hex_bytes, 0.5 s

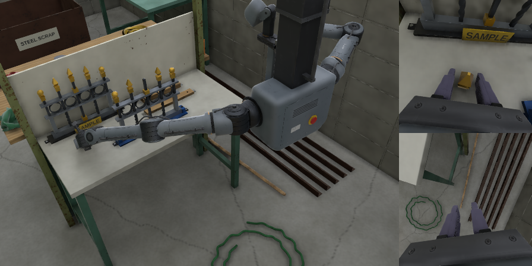R 371 1125 1802, -23 97 11, 42 0 91, 27. L -640 1228 1356, -33 67 66, 89 0 45, 45. Base. Camera 1260, -3 66 75, 100 5 0

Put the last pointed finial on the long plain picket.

800800800800800800B767FC8088028088007F0F35800800800
